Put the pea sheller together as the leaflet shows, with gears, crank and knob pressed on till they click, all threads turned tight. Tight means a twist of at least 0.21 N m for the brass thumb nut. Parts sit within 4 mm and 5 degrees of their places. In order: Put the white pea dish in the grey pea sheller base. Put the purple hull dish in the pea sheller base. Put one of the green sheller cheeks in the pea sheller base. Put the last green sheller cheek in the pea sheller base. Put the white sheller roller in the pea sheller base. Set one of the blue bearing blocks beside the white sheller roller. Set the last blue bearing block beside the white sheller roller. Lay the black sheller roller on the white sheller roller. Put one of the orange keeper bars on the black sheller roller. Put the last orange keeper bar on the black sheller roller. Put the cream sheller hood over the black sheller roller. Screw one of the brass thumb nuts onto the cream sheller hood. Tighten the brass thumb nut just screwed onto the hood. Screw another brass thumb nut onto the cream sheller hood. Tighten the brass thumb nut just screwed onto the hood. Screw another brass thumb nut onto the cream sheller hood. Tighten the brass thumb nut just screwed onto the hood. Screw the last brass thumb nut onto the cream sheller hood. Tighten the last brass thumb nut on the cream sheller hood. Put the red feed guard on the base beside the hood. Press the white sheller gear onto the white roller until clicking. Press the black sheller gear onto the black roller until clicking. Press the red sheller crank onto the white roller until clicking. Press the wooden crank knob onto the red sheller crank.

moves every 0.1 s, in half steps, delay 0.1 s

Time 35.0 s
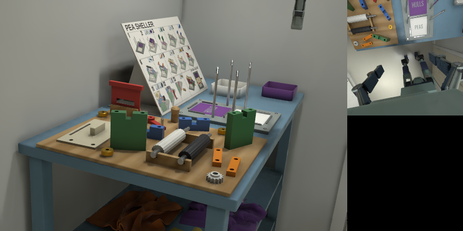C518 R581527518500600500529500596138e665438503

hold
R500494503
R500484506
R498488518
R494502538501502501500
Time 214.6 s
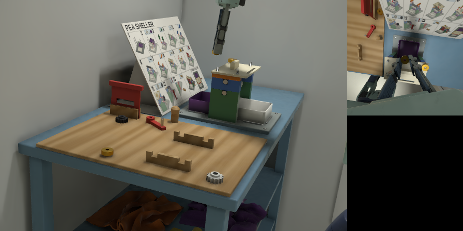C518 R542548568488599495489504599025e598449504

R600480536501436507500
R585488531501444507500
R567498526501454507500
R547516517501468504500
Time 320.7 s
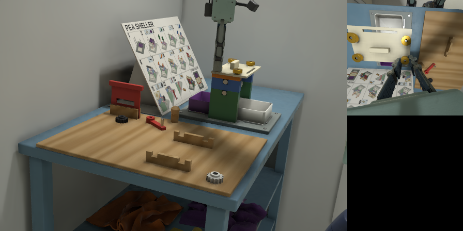C518 R536558547499600500486500401025e576449480

R500500500500514500500
R500500500500512500500
R500500500500510500500
hold
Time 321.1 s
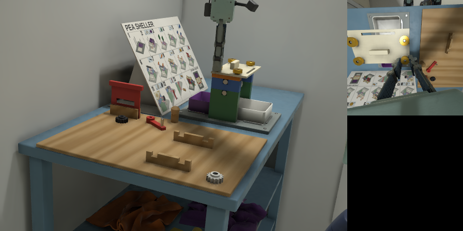C518 R536558547499600500480500402025e576450480

hold
R500500500500502500519
hold
hold
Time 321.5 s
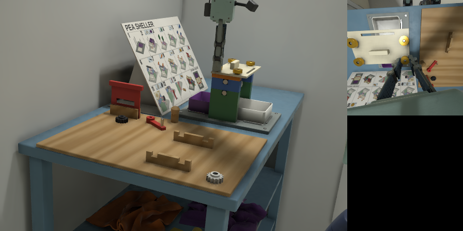C518 R536558547499600500479500402032e576450480

hold
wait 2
R500498500
R500486500
R499474499500498500488
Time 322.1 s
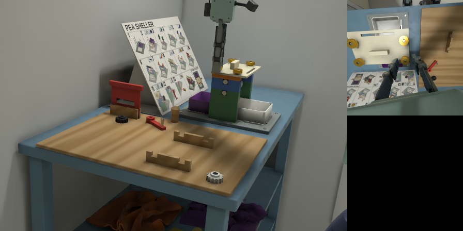C518 R536558547499600500478500402044e576449479

R490462498500488500500
R479458497500474500500
R466472495499456499500
R455494495499442499500
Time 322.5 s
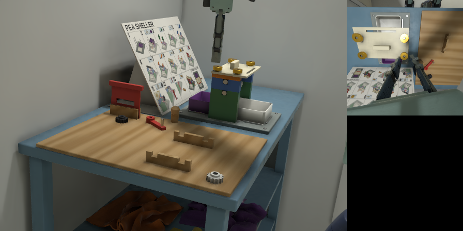C518 R533550547499600500492500400032e578448479

R449508494500436500500
R448512496500434500500
R449510494500434500500
R452512495500434500500
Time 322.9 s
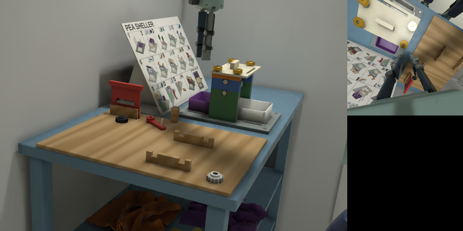C518 R522551546500600500540500408032e573452482

R451510493500434500500
R449510494500434500500
R449510494500434500500
R449512494499434501500
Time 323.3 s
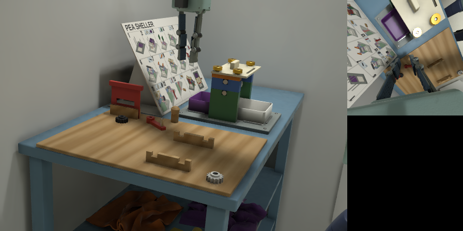C518 R512553544500600500576500434032e569455485

R449512494499436501500
R451512496500434500500
R449510494501434501500
R451510493501436501500
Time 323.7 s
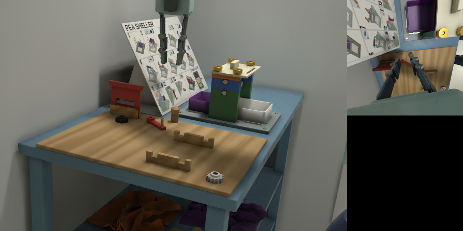C518 R501555543500600500598500480032e564460489

R452510495500434500500
R449512494500434500500
R449512494499434501500
R449510494499434501500
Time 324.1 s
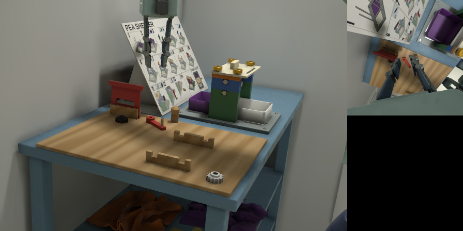C518 R490558542500600500596500529032e559466493

R449510494500434500500
R451510493500436500500
R452510495500438500500
R456512496500444500500
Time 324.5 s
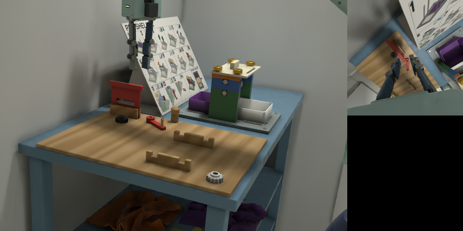C518 R478560540500600500565500576032e552478498

R466520495500456500500
R479524497501472501500
R490518498500486503500
R497510500
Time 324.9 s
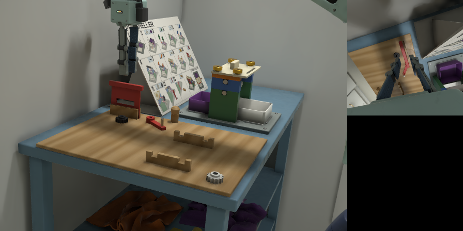C518 R471564540500600500540500591032e548484500

hold
R500502500
hold
hold
hold
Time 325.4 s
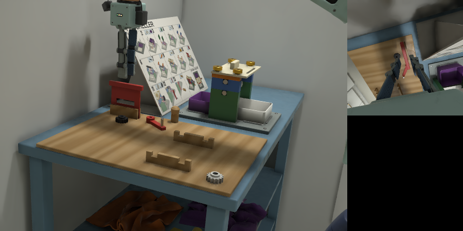C518 R471565540499600500540500592032e549484500

R500510500
R499520501
R499530501500502500500
R500534503
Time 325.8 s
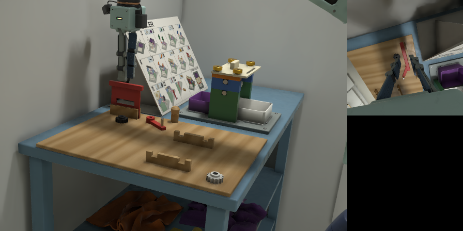C518 R471569540499600500541500591032e548485500

R501530501
R500520500
hold
hold
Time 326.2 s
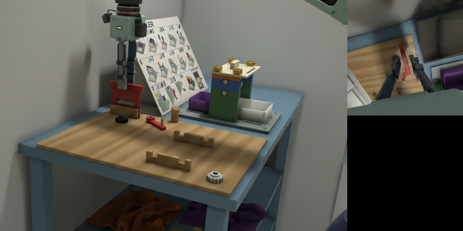C518 R471574540500600500541500591032e547486500

R500500500500500500468
hold
hold
hold
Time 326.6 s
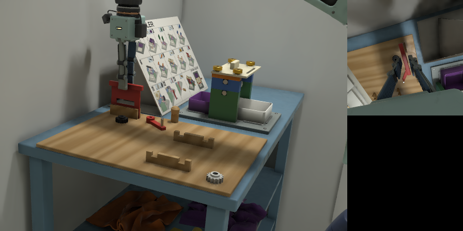C518 R471574540500600500541500591018e547487500

hold
hold
hold
hold
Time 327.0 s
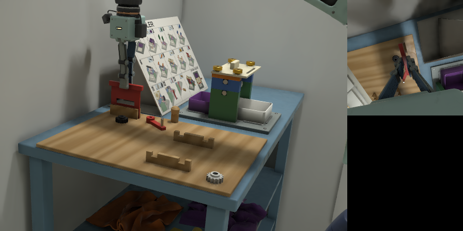C518 R471574540500600500541500591011e547487500

R500486500
R500468500
R500440500
R506418500500502500500
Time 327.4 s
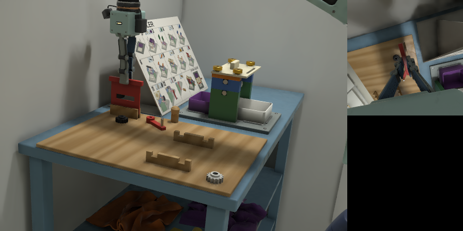C518 R471567540499600500541500591011e548485500

R518400502500510500500
R535398506500518500500
R559406512499528499500
R578426515499538499500
